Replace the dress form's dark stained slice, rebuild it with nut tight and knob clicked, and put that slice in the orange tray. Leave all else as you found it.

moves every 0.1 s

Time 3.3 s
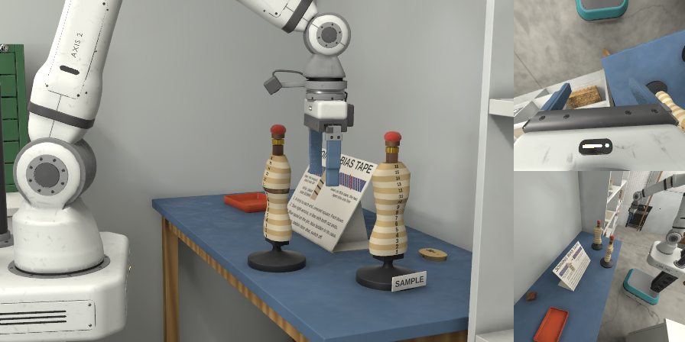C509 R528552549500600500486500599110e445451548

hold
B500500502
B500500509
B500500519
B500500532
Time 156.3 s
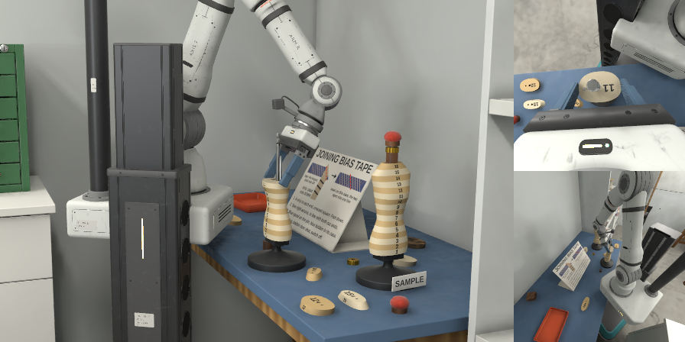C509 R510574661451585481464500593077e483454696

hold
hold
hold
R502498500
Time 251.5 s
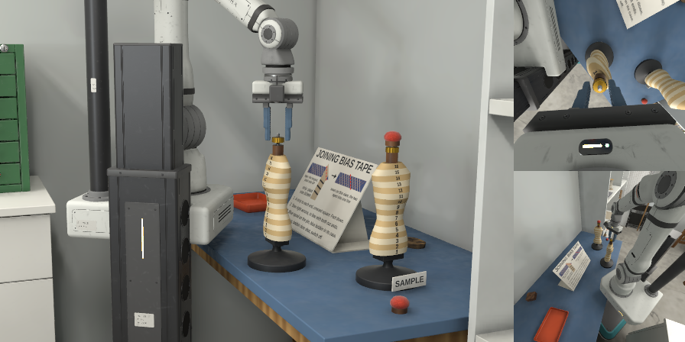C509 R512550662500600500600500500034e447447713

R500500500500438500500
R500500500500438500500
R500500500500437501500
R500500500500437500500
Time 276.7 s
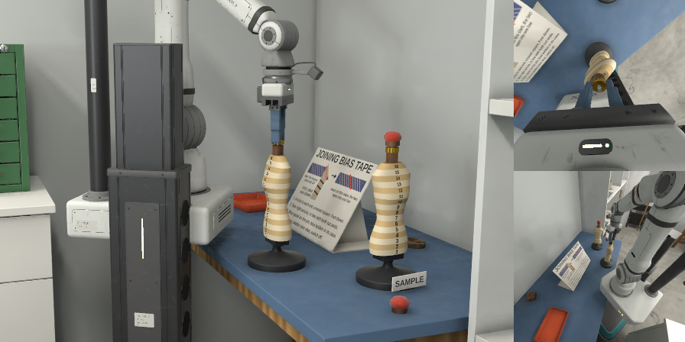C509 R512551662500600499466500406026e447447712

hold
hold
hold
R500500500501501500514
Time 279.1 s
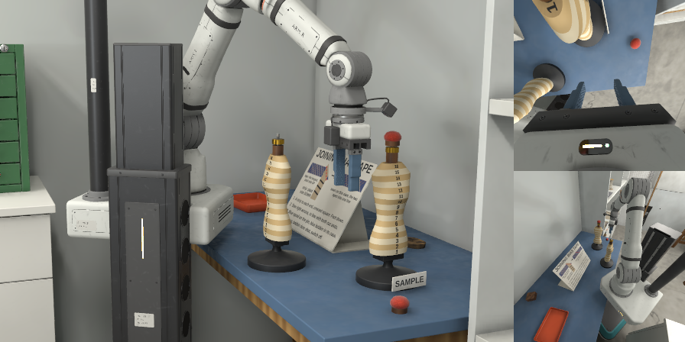C509 R545570610500600500536500407054e488464670

R516534467500481500500
R517536469500481500500
R520539470499481499500
R523541472499482499500
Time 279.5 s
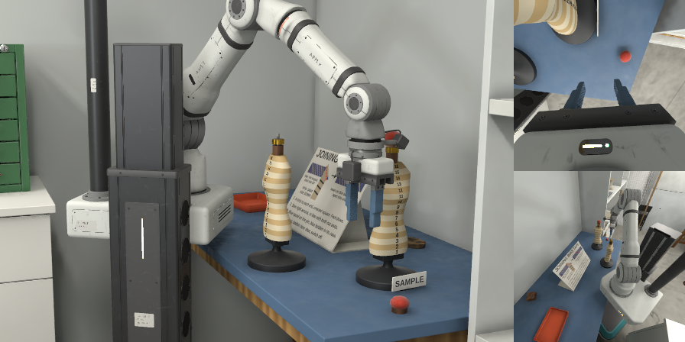C509 R553585597500600500560500420054e498476658

R526542474499483499500
R528542477500484500500
R530542480500486500500
R527540484499490500500
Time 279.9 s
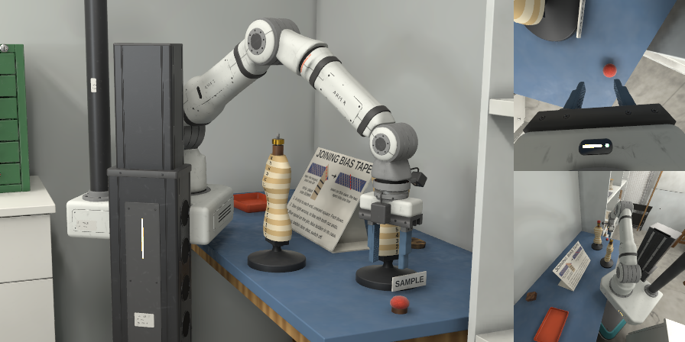C509 R562601588500600501574501433054e508495647

R520534489
R512523494
R505510497
hold
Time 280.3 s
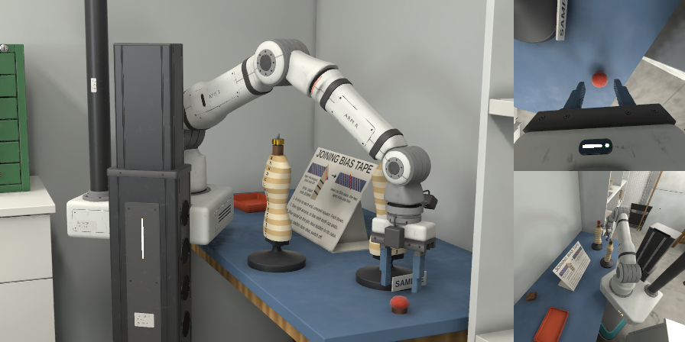C509 R568611585500600500577500436054e513506644

hold
hold
R501511500
R501522500
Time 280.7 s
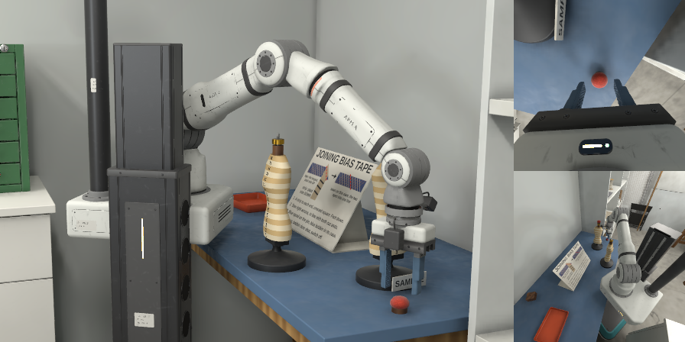C509 R568614585500600500577500436054e513506644

R500526501
R500520500
R500511500
R500504500
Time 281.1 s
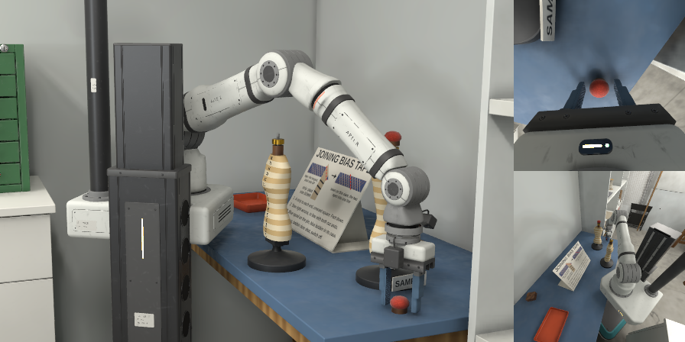C509 R568621585500600500577500436054e515511642

hold
R500499501500500500460
R500500500500500500460
R500500500500500500460
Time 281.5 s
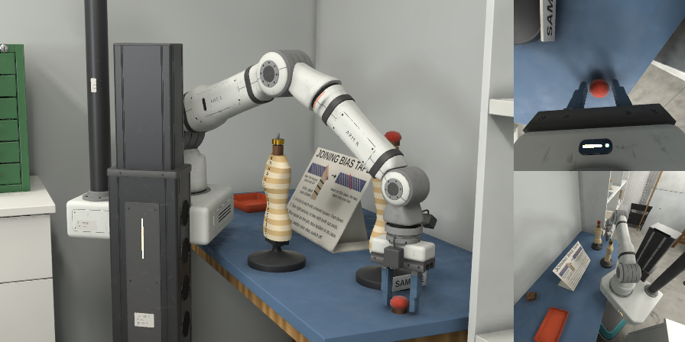C509 R568621585500600500577500436041e515511642

R500500500500500500460
R500500500500500500463
hold
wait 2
R495485503500498500500
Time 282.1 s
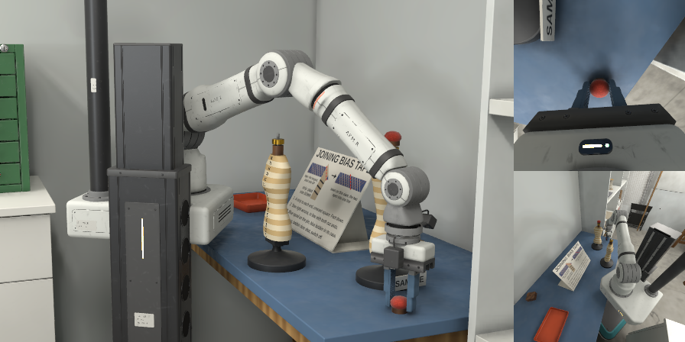C509 R568621585500600500577500436034e515511642

R488470505500495500500
R478457507500490499500
R471455510501485500500
R468453511501481500500
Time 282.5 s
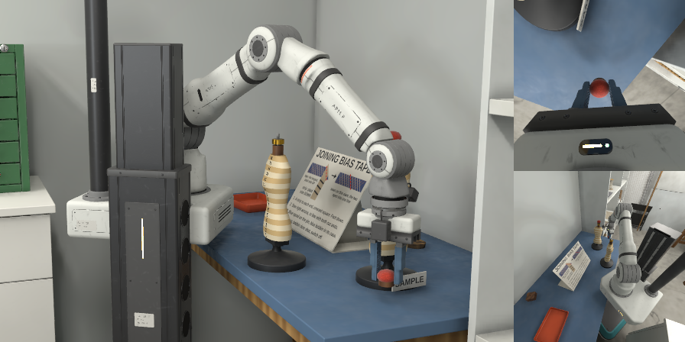C509 R560606588501600500585499447034e508496646

R468452513500479501500
R469453517500477501500
R472454523500475501500
R475456529500474501500
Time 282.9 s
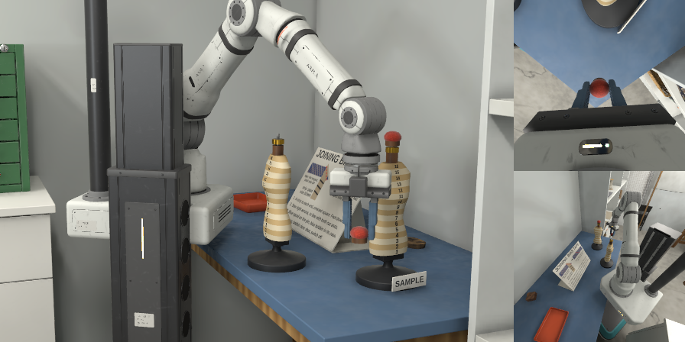C509 R549589593501600500596499472034e497478655

R476458534500474501500
R476461538501473501500
R476463541501473500500
R477465543501473500500
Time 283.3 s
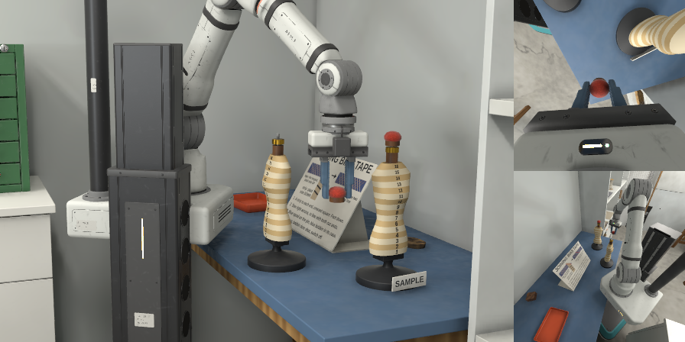C509 R538570610501600500599500515034e485463670

R477466544500473501500
R476468544500474501500
R476470545501475501500
R475472546501476501500
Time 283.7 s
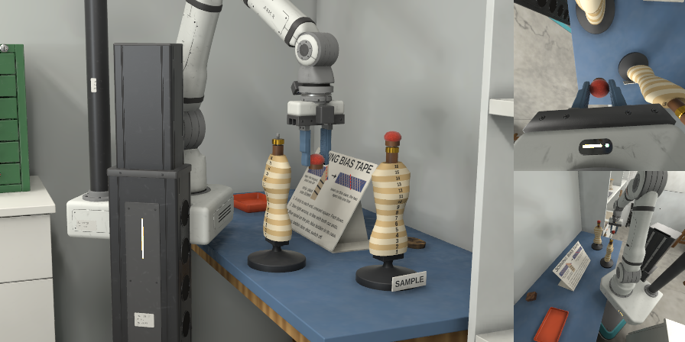C509 R529557628500600500587500549034e472452687

R476473546501477500500
R475474547501479500500
R474475547500482500500
R474478547500487501500
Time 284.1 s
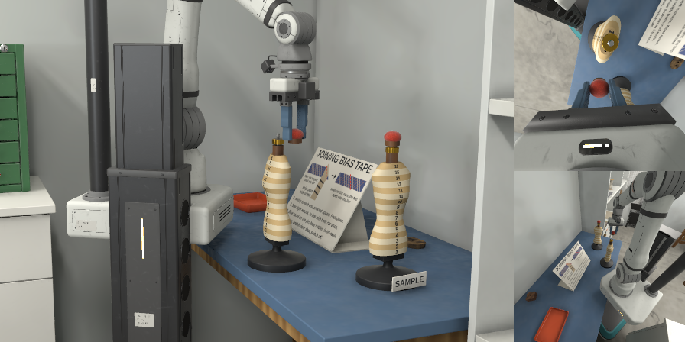C509 R520548645501600500571500571034e456448705

R476483544501492501500
R483494532
R490505519
R496509508
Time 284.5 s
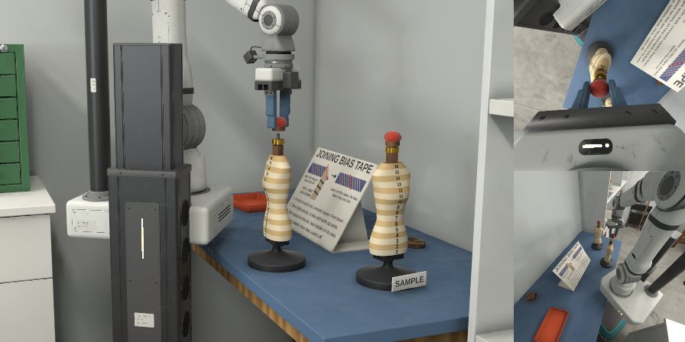C509 R511543661500600500563500577034e444448714

R499507503
hold
hold
hold
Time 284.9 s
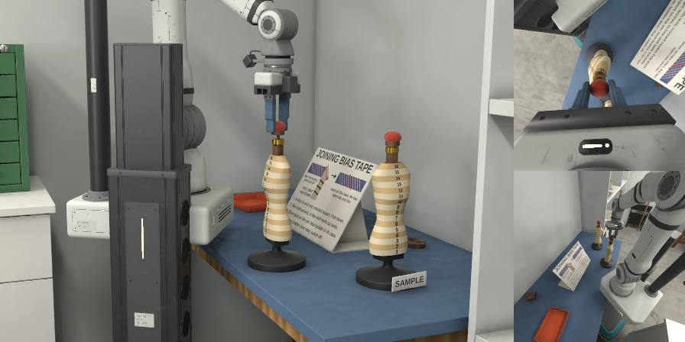C509 R511545662500600500563500577034e445448714

hold
R500503500
R500506500
R500508500
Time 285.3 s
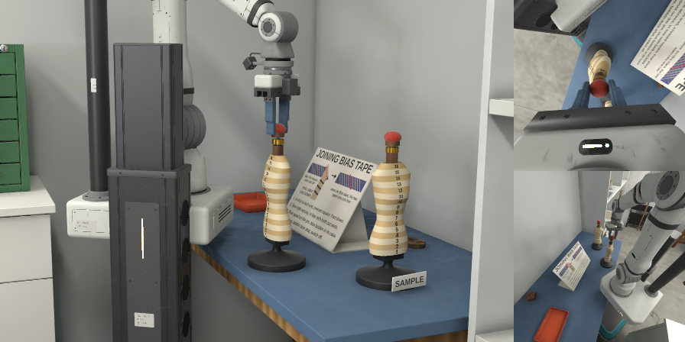C509 R511546662500600500563500577034e445448714

R500508500
R500509500
R500511500
hold
R500511500
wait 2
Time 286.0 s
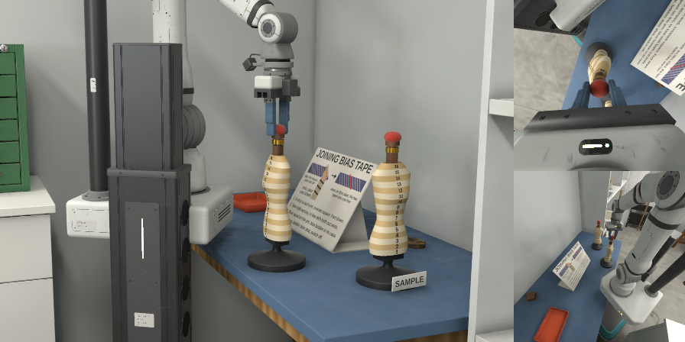C509 R511547662500600500563500577034e446447713

R500508500
R500505501
R500501501
R500499501
R499498501
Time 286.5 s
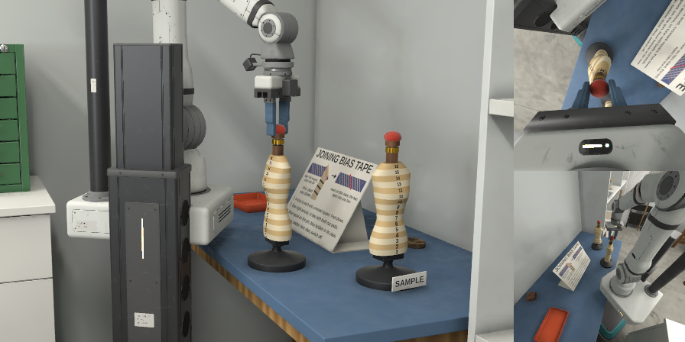C509 R511547662500600500563500577034e445448714

hold
hold
R500498500500499500520
hold
hold
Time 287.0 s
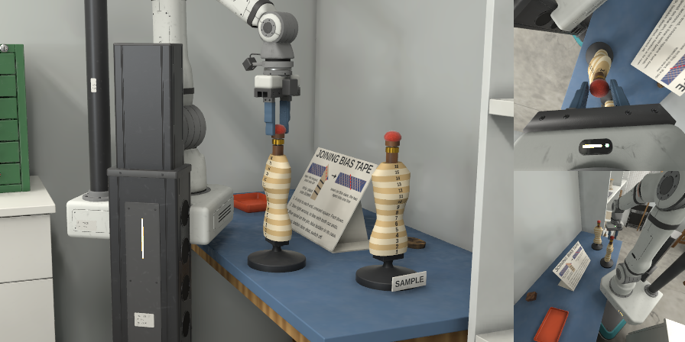C509 R511547662500600500563500578041e445448714

hold
hold
hold
R502493500501501501500
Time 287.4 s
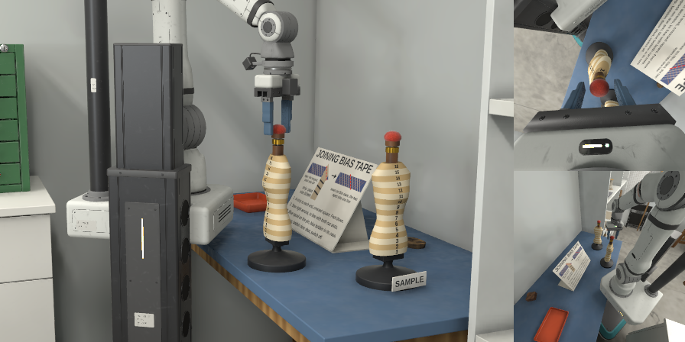C509 R511546662500600500563500578054e445448714

R506480499501502501500
R518474498502503502500
R534478498503504503500
R547490500504505504500
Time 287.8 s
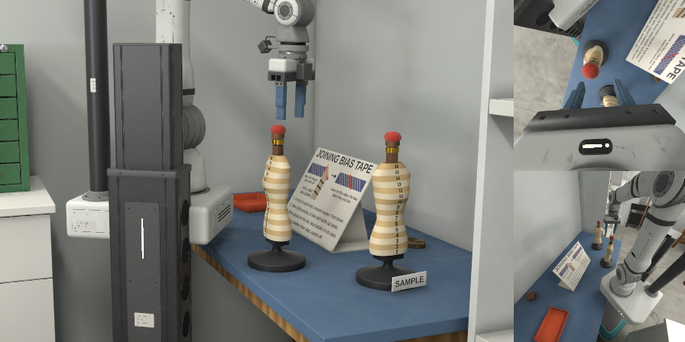C509 R521537661497600503566500575054e449447711

R553502503504505505500
R553511507504506505500
R552518510505507505500
R550522512505507505500
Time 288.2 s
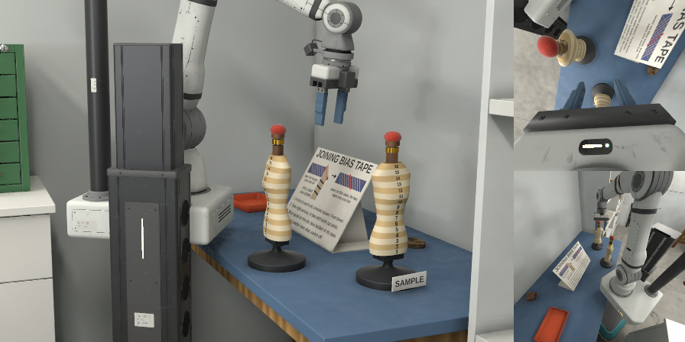C509 R543542664489599511573500568054e469450699

R549525513506507504500
R547527515506507504520
R546529516506508504500
R545531517506508505500
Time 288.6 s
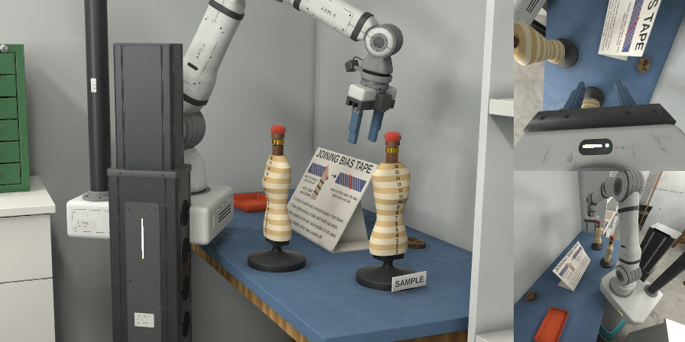C509 R562553669484597520580501560059e491458692

R543532519507508505500
R541534520507508504500
R540535521507508503500
R538536522507508503500
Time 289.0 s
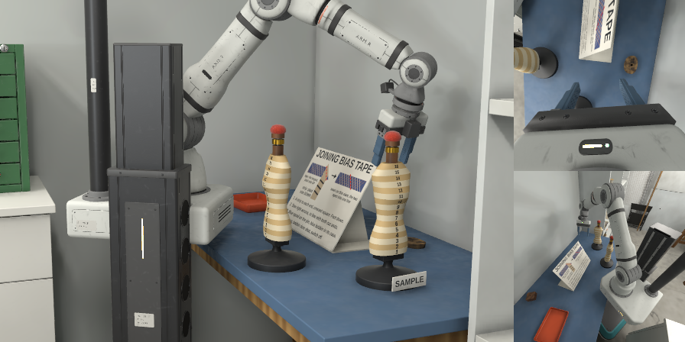C509 R580567677481593531586501551074e510470688

R536537524507507503500
R533538526507507503500
R531540527507507502500
R528542528506507502500
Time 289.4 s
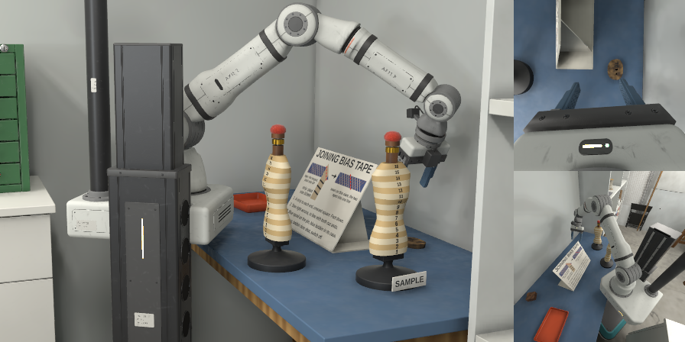C509 R593584688480589542591500543074e525485687

R523543530506506502500
R517544532505505502500
R510545532504505501500
R503542527503504500500
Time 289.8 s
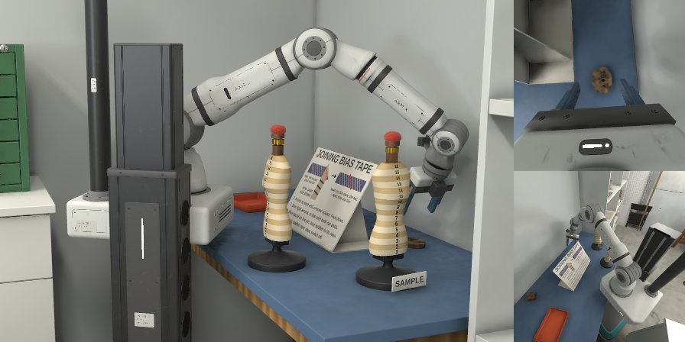C509 R599600699480585548593501537074e535498689

R497536519
R496524511
R497511505
R499502501
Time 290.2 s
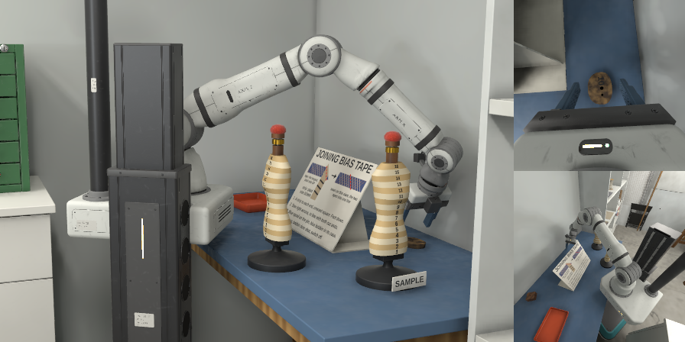C509 R598610705481585550594500535074e538503691

hold
hold
R500511499
R500522499500501500500
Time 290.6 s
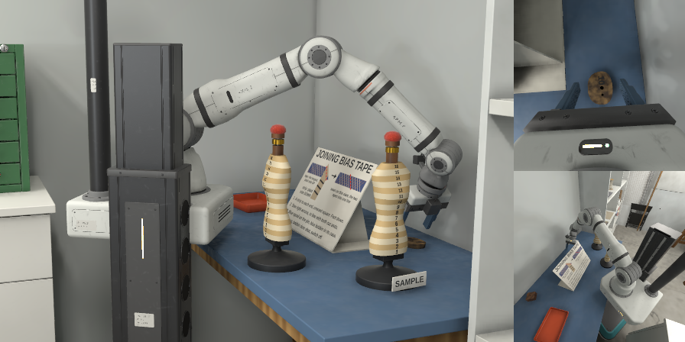C509 R598613705482585550594500535074e538503691

R500526500
R500520500
R500511500
hold
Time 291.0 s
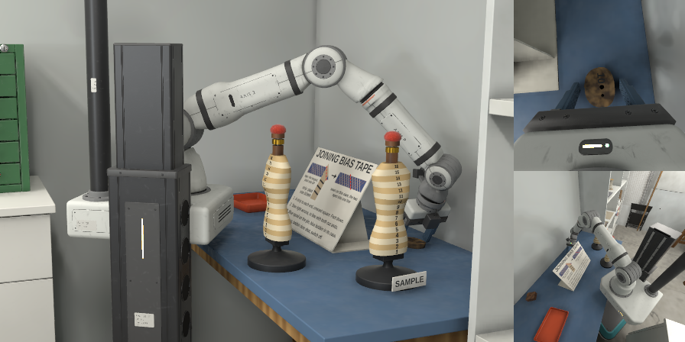C509 R598620705482585550594500534074e541509690

R500500500
R500500500500500500460
R500500500500500500460
R500500500500500500460
hold
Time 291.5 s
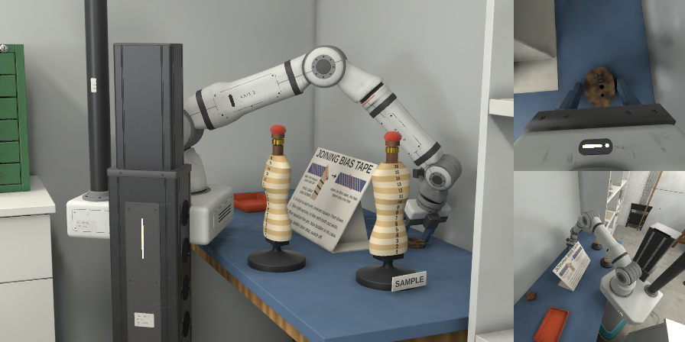C509 R598620705482585550594500534061e541509690

R500500500500500500460
R500500500500500500460
R500500500500500500490
R500500500500500500490
R500500500500500500490
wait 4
R500485499500499500500
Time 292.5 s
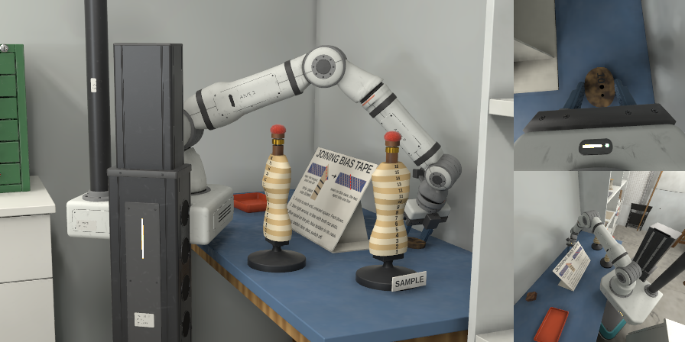C509 R598620705482585550594500534055e541509690

R501468499500497500500
R500453501500495500500
R497447505500493501500
R494445511500493501500
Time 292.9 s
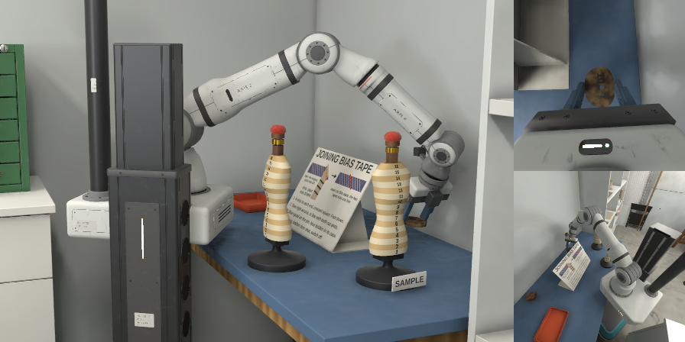C509 R598603705479585549592500540055e536499692

R489446517500492500500
R485449523500492500500
R481453527500491500500
R478457531500491501500
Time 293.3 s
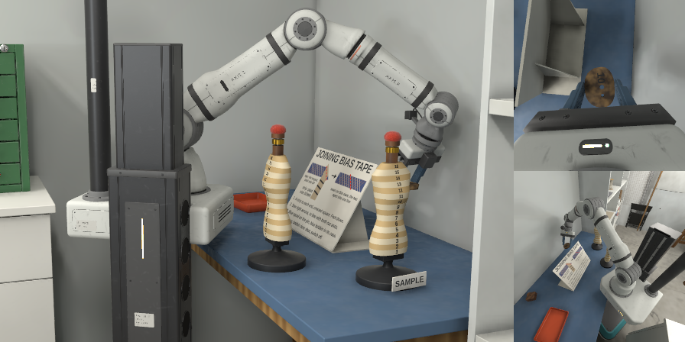C509 R593582714474585546586500550055e528486699

R475461534501490501500
R473465537501490501500
R471468538500490500500
R470472540500490500500
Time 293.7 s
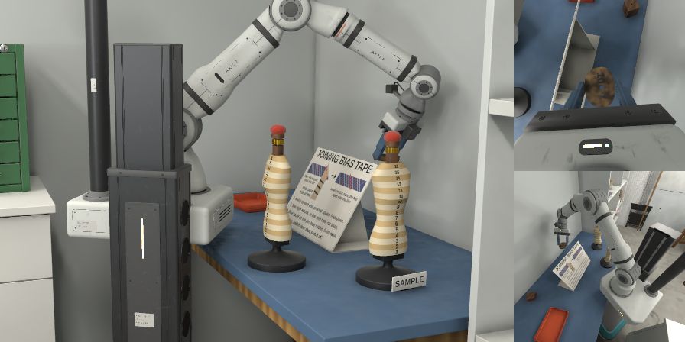C509 R584569727468585542580500561055e519474708

R468475541500490500500
R467479542500489501500
R466482542500489501500
R465486543501489501500
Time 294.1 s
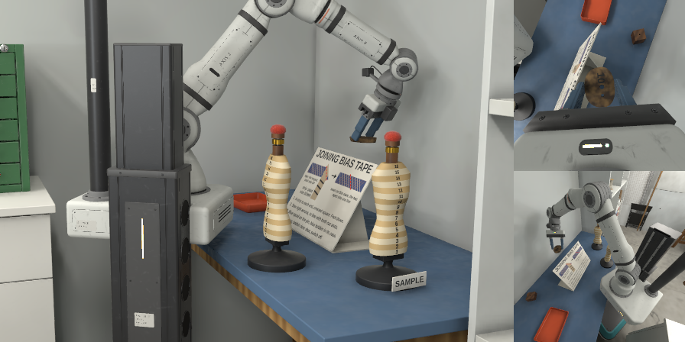C509 R569558747461585536568500573055e509467717

R465489543501490500500
R464492543500490500500
R463495543500490500500
R463498543500490500500
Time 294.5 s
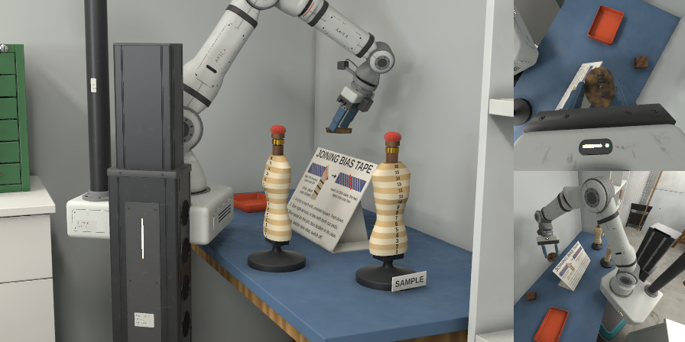C509 R554555765456585530556500583055e500462725

R463501543501490501500
R462505542501491501500
R462509542501491500500
R462512541500492500500
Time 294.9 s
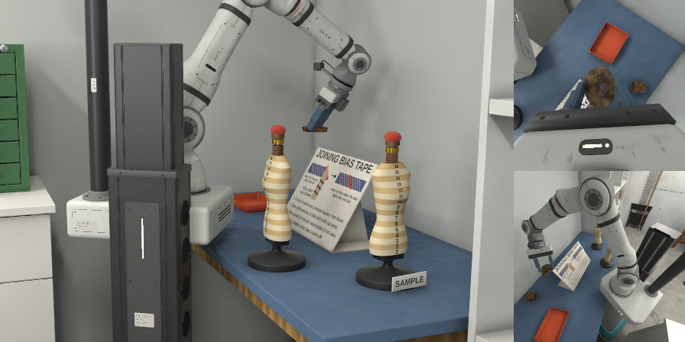C509 R539557783452585524544500590055e495461733

R463515539500492500500
R463520537500492500500
R463523536501493500500
R464527535501494501500
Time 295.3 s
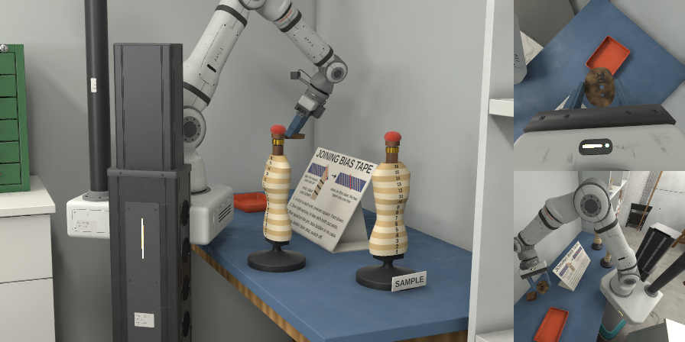C509 R524565799450585518534500594055e492462742

R466531532500494501500
R467535529
R468539526
R470543522
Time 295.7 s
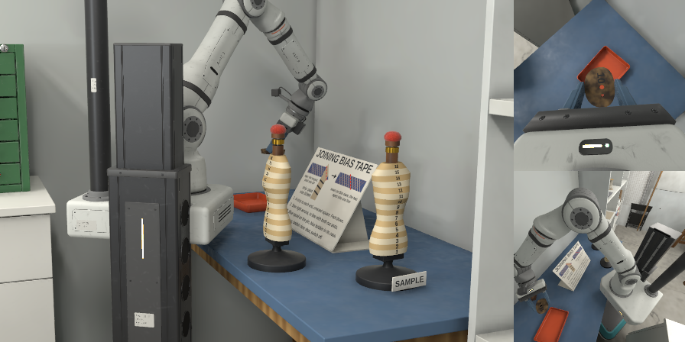C509 R511577811448584514528501596055e492467753

R473546519
R476549513
R480550509
R486545504
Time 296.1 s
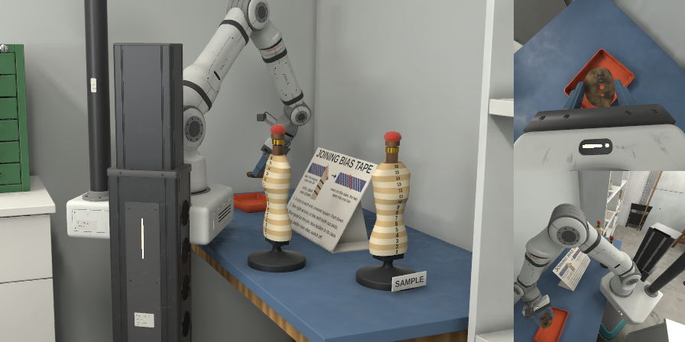C509 R500599818449584515528501596055e494476765

R491536501
R496520499
hold
hold
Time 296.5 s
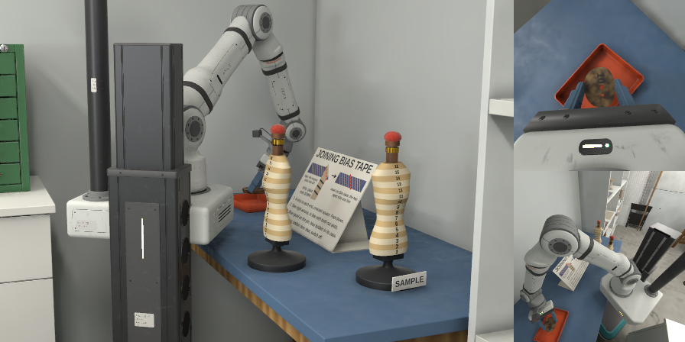C509 R497609818449584515529501596055e496481769

hold
hold
hold
R498510499
R497521498501501500500
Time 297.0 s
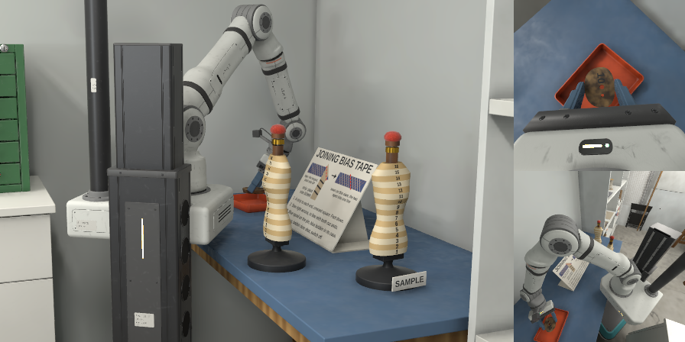C509 R497610818449585515529500596055e496482770

R497524498
R499519499
R500512499
R500508500
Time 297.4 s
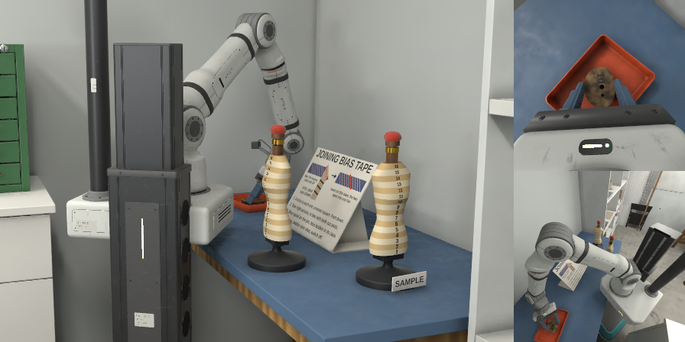C509 R496618818449584516529500596055e499487773

hold
R500501500
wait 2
R500500500500500500511
R500500500500500500515
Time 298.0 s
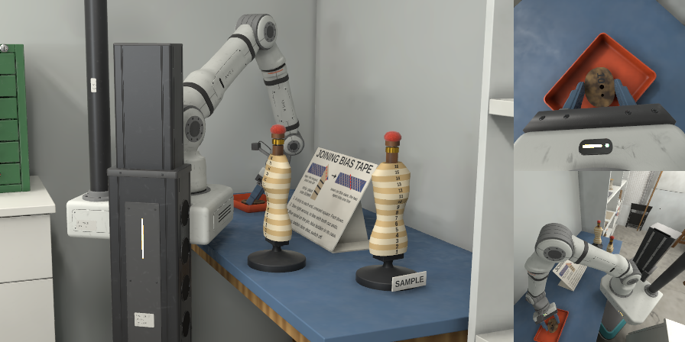C509 R496619818449584516530500596055e499487773

hold
hold
R500499500
R500497500
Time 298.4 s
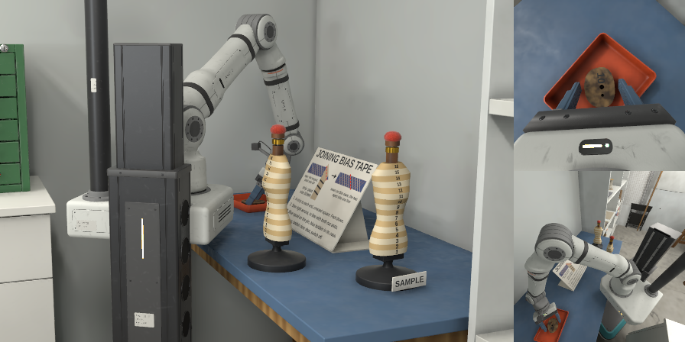C509 R496619818449584516530500596070e499487773

R500487500
R500475499
R500464499
R499460499
